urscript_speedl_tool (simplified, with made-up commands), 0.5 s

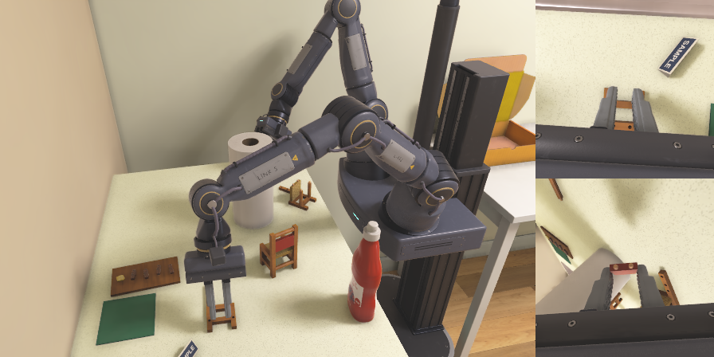R -19 612 1082, -29 67 -69, 68 65 34, 28. L -103 638 538, 6 93 -37, -99 0 -15, 18. Base. Camera 686, -1 53 85, 100 2 0

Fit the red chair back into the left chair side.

right: speedl(in_tool([-0.038, 0.005, 0.001, -0.09, 0.08, -0.72]), a=5)
right: rq_move(255)
left: speedl(in_tool([0.000, 0.000, 0.000, 0.00, 0.00, 0.00]), a=5)
left: rq_move(214)
set_base([0.000, 0.000, 0.000])
